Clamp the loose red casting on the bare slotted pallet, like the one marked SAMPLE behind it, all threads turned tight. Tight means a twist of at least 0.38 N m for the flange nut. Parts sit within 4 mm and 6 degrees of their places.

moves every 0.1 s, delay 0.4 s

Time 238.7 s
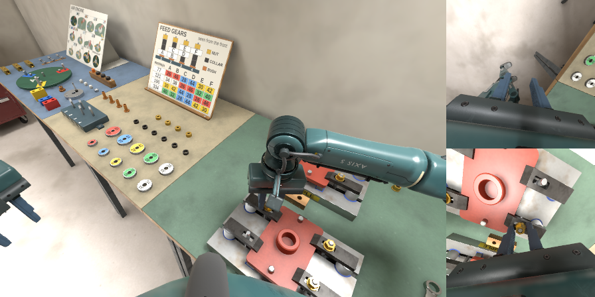C544 R525616322499600500400499492025e597567299 L407597297501600500546500589041e365540234

R500500500500445500500
R500500500500445499500
R500500500500445499500
R500500500500445500500
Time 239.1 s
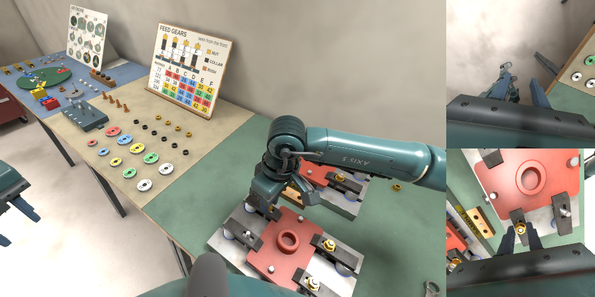C544 R526616322499600500437500423025e598563300 L407597297501600500546500589041e365540234

R500500500499445500500
R500500500499445500500
R499499501500445500500
R500500500500446500500
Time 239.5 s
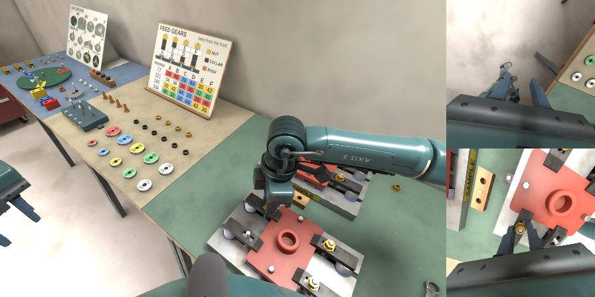C544 R526616322500600500512500401025e598560301 L407597297501600500546500589041e365540234

R500500500500445500500
R500500500500445500500e499490503
R500500500500445499500
R500500500500445499500
